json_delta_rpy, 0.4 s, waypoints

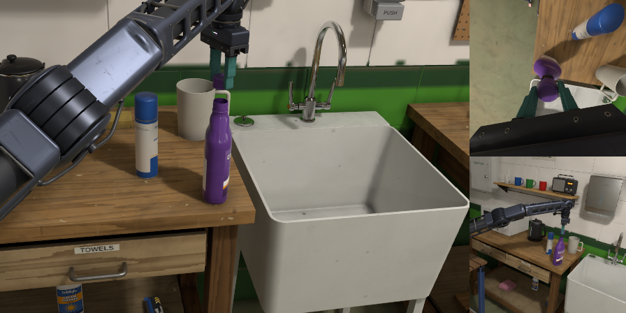R 841 578 299, 0 0 -100, -40 92 0, 39. Camera 588 -515 743, 23 84 -49, 97 -22 7

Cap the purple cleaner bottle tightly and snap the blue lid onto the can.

{"arm": {"position": {"x": 0.7, "y": 0.0, "z": -29.3}, "rotation": {"roll": 0.0, "pitch": -0.3, "yaw": -0.4}, "grip": 0.26}}
